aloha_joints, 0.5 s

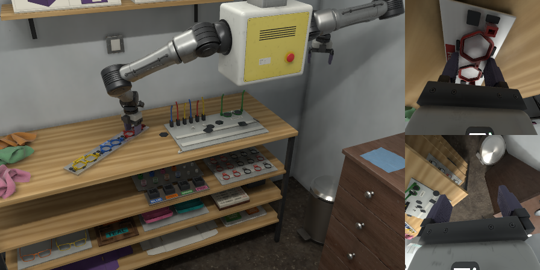R joints 53 111 -79 129 85 -64 56, 241 -520 306, 0 0 -100, -57 -82 0, 94. L joints 41 60 -81 83 67 -54 -28, 424 443 24, 1 -1 -100, -84 -55 0, 53. Torso joints 499. Base. Camera -1198 810 959, 78 -36 -51, -42 -91 0
[0.708, 1.046, -1.408, 1.454, 1.177, -0.935, -0.494, 0.56, 0.923, 1.941, -1.374, 2.259, 1.481, -1.111, 0.970, 1.00, 0.499, 0.000, 0.000, 0.000]

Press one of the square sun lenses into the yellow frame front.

[0.721, 1.100, -1.399, 1.592, 1.141, -0.988, -0.413, 0.56, 0.923, 1.941, -1.374, 2.259, 1.482, -1.111, 0.970, 1.00, 0.499, 0.000, 0.000, 0.000]
